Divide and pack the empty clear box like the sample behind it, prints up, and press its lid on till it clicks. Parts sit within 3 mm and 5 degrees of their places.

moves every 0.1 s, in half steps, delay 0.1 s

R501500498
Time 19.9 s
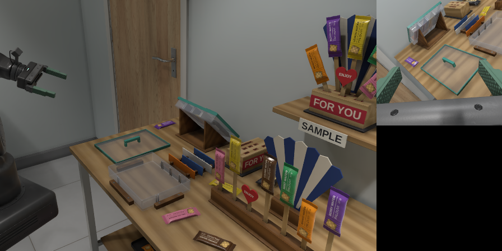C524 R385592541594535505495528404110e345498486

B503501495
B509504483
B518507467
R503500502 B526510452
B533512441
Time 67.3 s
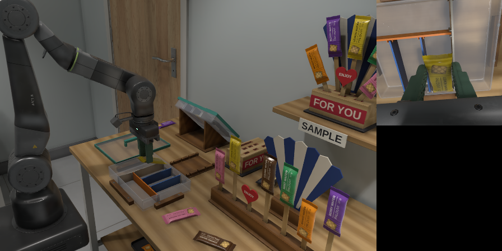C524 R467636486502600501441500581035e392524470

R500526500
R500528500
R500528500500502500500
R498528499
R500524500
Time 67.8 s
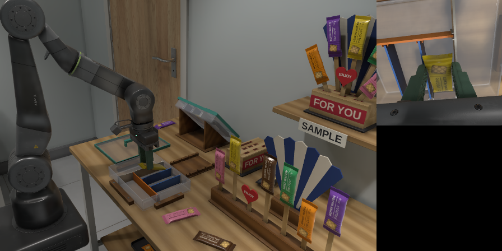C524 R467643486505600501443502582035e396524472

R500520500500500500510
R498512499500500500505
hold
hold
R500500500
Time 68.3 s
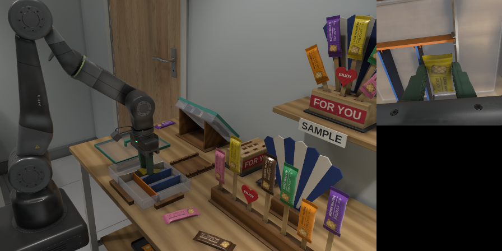C524 R467647486505600501443502582035e399525473

hold
hold
hold
hold
hold
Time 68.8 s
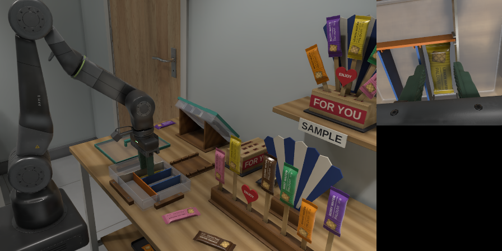C524 R467648486505600501443502582040e399525473

R498478509501500498508
R499460522501498498500
R498466562504498495500
R501486601508496493500
R499498623509496492500
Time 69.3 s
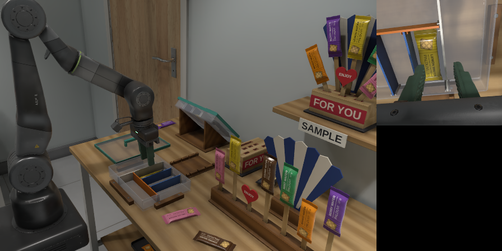C524 R467642495507600503442502582046e395524472

R498502627510496490500
R499502630510496490500
R499502630510496490500
R499504630511496489500
R499504630511496489500
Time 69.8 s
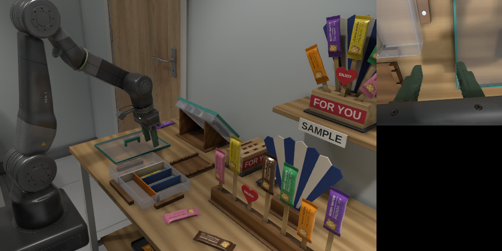C524 R468642529516598511439501579048e398526481

R499502630512496491500
R499502630510496490500
R500502628510496490500
R500502628511496489500
R500502628511496489500
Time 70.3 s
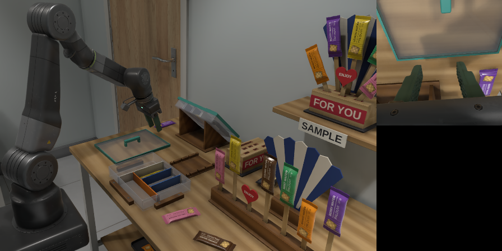C524 R468643564525595520437501577048e402530497

R500502626510494490500
R500510611509496492500
R501518591508498493500
R503526555506498495500
R505528524
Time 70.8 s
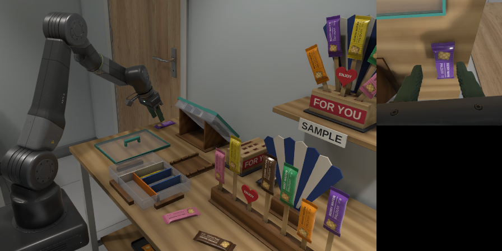C524 R468646593531591527434501575048e405538515

R503518502
R501506498
hold
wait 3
R501498496
hold
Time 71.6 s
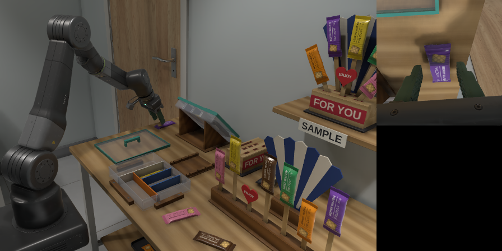C524 R469649594532591528434500575048e407540519

hold
hold
R502512501
R503524502
R503530502
R502524501
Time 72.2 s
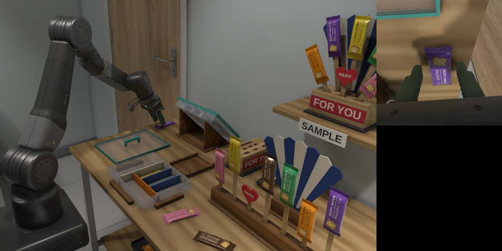C524 R470652595532591528434500575048e407542520

R500514500
hold
R500498497
R500498497500500500485
hold
hold
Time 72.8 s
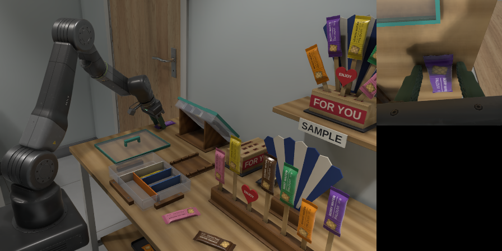C524 R470656595532591528434500575048e408543522

hold
hold
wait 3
R500476500
R500452497
R500432487498500503500
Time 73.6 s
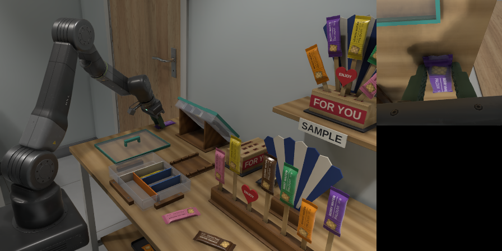C524 R470654595532591528434500575035e408543522

R499426469495502506500
R501440436489504514500
R501462400483506522500
R503478381481506525500
R503486374478508526500
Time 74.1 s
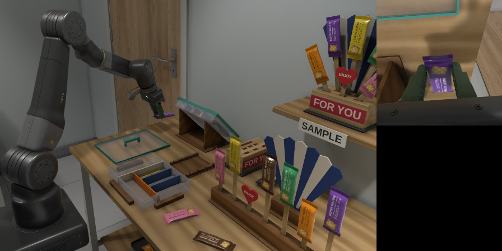C524 R470639582523595520436499577035e406535509

R503492371478508526500
R502494373480506523500
R503494374486504515500
R506496374491502508500
R508498375495502504500
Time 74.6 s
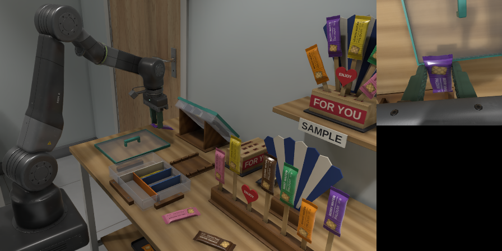C524 R471636549504600503440500580035e407531496

R508500378
R508500378
R508498378
R508498378
R508500378
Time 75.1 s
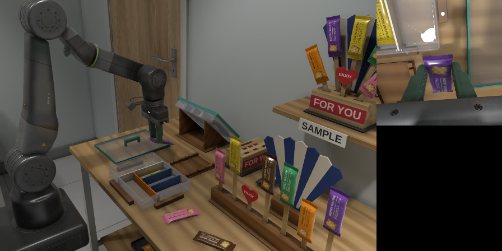C524 R473636517502600502441500581035e402526481

R510500379
R510500382
R510500392
R508500408
R504500432
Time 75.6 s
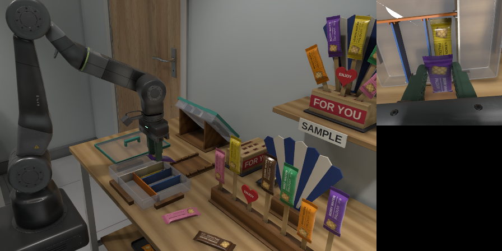C524 R475636485502600502441499581035e398525472

R503500457
R501500478
hold
hold
hold
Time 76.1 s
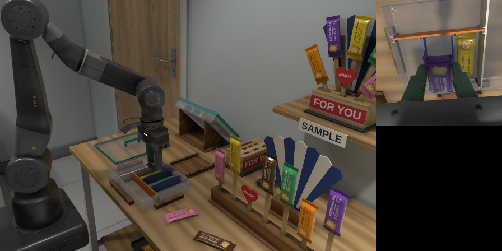C524 R475636475502600501441500581035e398525470

hold
hold
R499500502
hold
R499500502
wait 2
R499510502498500499500
R499520502
R499526502
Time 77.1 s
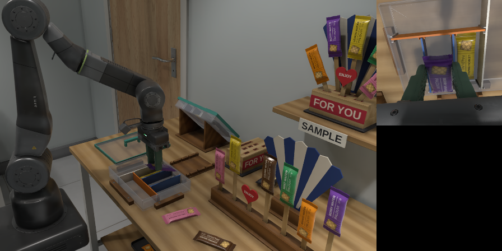C524 R475637475502600501441501581035e398525470

R500528500
R500528500
R499528502
R497526500
R498522499500500500505
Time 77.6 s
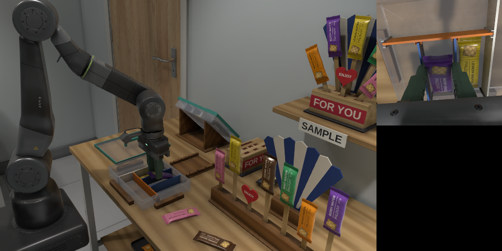C524 R475645476502600500441501581035e403526472

R500512500
hold
hold
hold
hold
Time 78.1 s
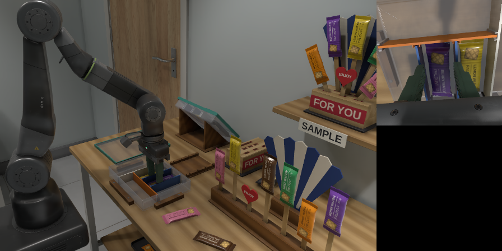C524 R475647476502600501441501581040e406526472

hold
hold
R500482497500502500500
R503466487501502496508
R514470458504506488500
R528482428510512480500
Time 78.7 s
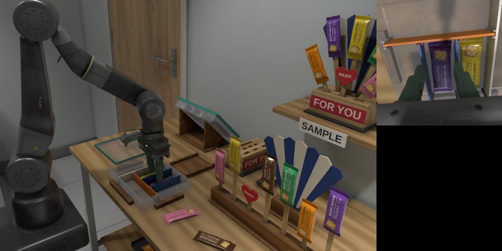C524 R476644474504600501442501581040e403525471

R535494406514514475500
R537500400516516472500
R537504400516516472500
R537504402515514474500
R531512420514512478500
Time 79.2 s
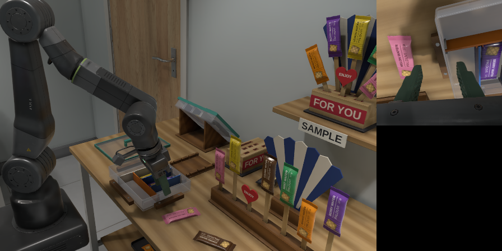C524 R484642451526596512453502588048e402525464

R524522443509510484500
R516528469504506491500
R507526490
R502516501
hold
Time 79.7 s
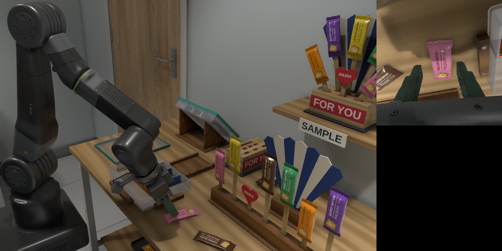C524 R490648437539591517460500591048e410527458

hold
hold
R499514504
R500526507
R501530506
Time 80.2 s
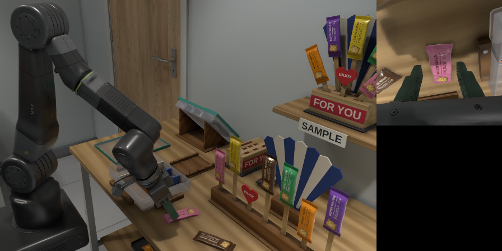C524 R490651438539591517460500591048e412528458

R499524504
R499514502
R499504502
hold
R499500502500500500485
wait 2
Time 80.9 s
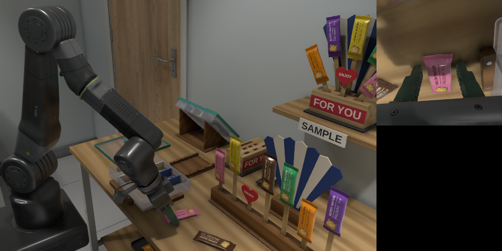C524 R490655439539591517459500591048e416529457

hold
hold
hold
R499476502
R499454502502502501500
R498438506506516505500
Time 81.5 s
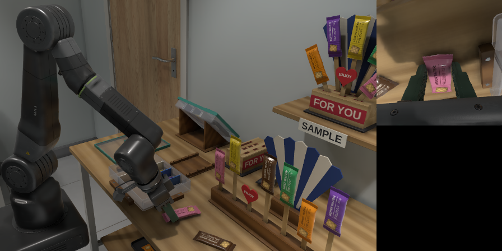C524 R490652439539591517460500591035e415529457

R499434512511536511500
R498444519519556517500
R499462522524568521500
R499478522523576523500
R500486523523578523500
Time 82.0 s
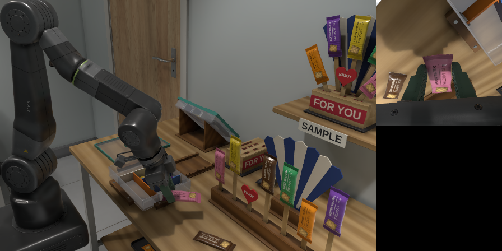C524 R490639442533593515504483598035e404526461

R500490523521578521500
R499494522520578520500
R497494523517580521500
R497494523517580521500
R499494524515580519500
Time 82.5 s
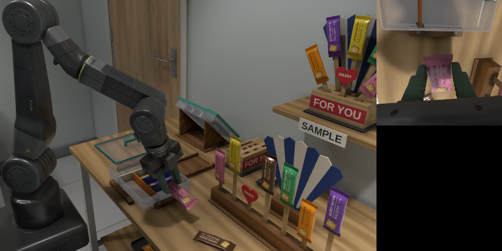C524 R490637448524597511572475565035e404525464

R499494524514580518500
R499496527512582517500
R500496530511582516500
R499496534508582516500
R499494537508582516500
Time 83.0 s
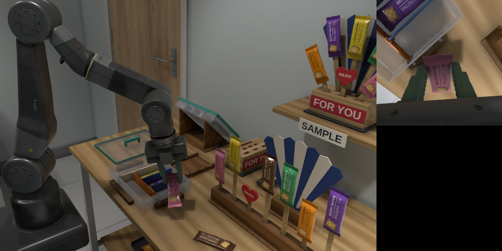C524 R490635455515599507599486495035e406526466

R498496542506582515500
R500498546505580514500
R501498548501572511500
R502498544500560510500
R499498534501542508500
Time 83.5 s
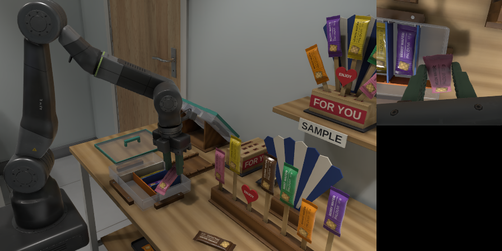C524 R491635467506600503572498431035e409527469

R500498523502526504500
R499498512502514501500
hold
hold
hold
R498510499498500499500
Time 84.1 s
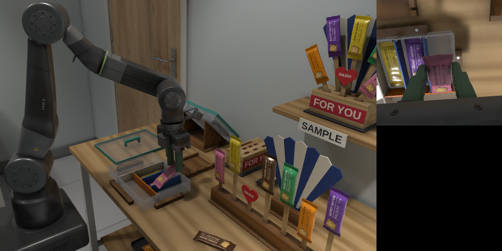C524 R491635471504600503559500419035e410527471

R500520497497500500500
R501526498497500500500
R500528500
R497528500
R498528499
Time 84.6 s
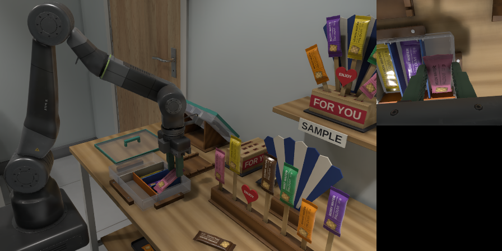C524 R491641471504600502559499419035e414528472

R500526500
R499522502500500500505
R497512500
hold
hold
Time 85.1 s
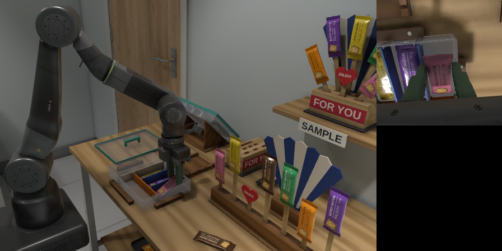C524 R491646471503600502559499419035e417529472

hold
hold
hold
hold
hold
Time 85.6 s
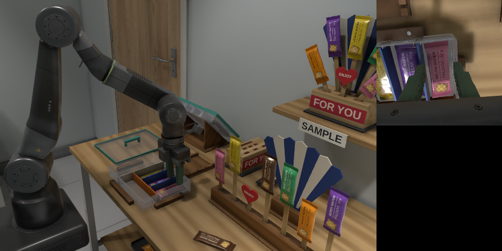C524 R491646471504600502559499419040e417529472

hold
R502480501501496498500
R509464504500486497540
R528462509499462494540
R546472515499438492540
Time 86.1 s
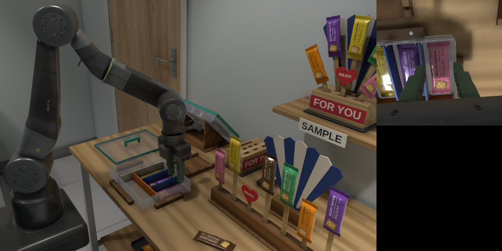C524 R492643471504600502563499422040e415529472

R557482518499424489540
R560486521498418486540
R560488521497416485532
R561488519495416484500
R561488519492418484500
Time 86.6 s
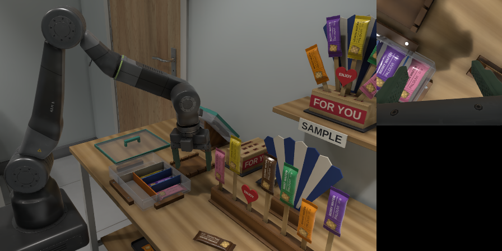C524 R507637476512599506597489479093e421531473

R561488519491418483500
R560488521489418481500
R560486521487418480500
R558488519486420479500
R559488518485420481500
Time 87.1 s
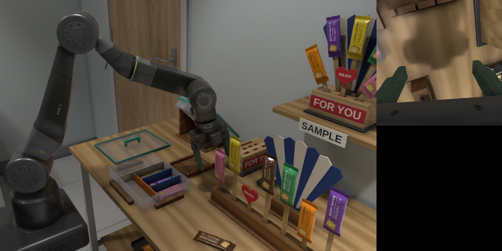C524 R524635481522597510581476553093e429534475

R561488519483420479500
R561486519481420478500
R562488517480422477500
R566494515480422477500
R574502509479428479500
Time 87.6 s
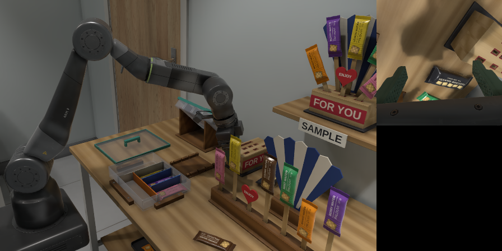C524 R541632486531594514519480596093e438539477

R577510501480436480500
R575520494483450482500
R567530491488462486500
R552538492492476491500
R536542495495486494500
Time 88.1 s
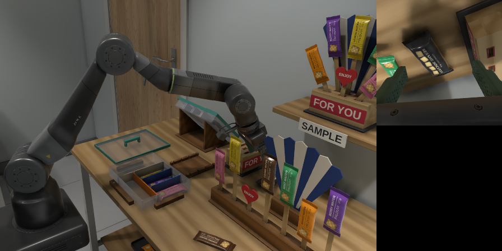C524 R561636486537591517464497593093e452550477

R521536499
R510530500
R503516500500500500500
hold
R497496500
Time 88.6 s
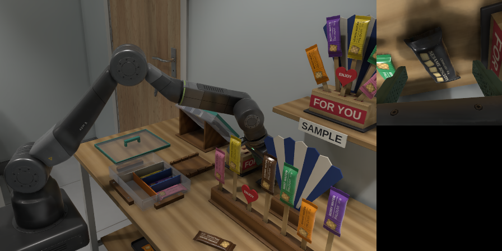C524 R568646485538591518458500591093e459556478

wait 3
R497496500
R496496502
hold
R497496500
hold
hold
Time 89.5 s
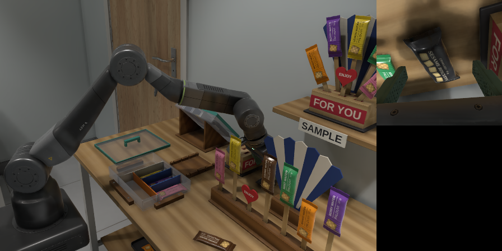C524 R567645485538591518458500591093e459556478

R500510503
R504524505
R504532505
R502530504
R500526503
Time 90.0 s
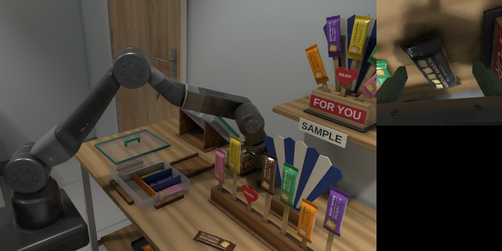C524 R568650486538591517458500591093e461558478

R499520502
R497512500
hold
hold
R498498499500500500460
R498498499500500500460
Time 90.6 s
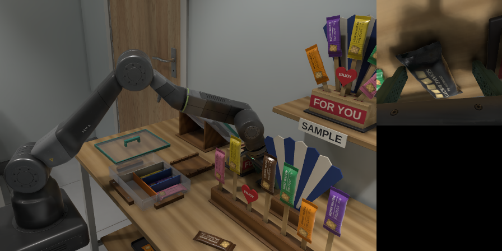C524 R568655486538591518458500591093e462560479

R497498500500500500460
hold
R499496502500500500469
hold
hold
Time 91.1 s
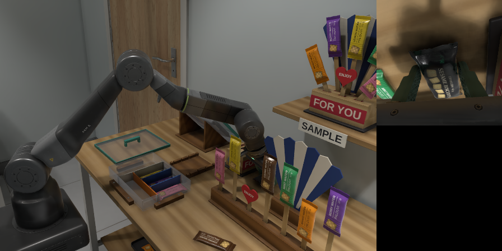C524 R569654486538591518458500591053e462560479

R497498500
hold
hold
R497478500
R496454499
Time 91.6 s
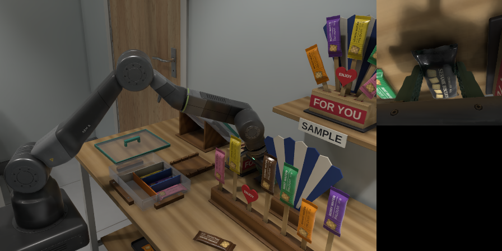C524 R568654486538591518458500591047e462560479

R487430500
R473422502
R442430506
R412446506
R391462507
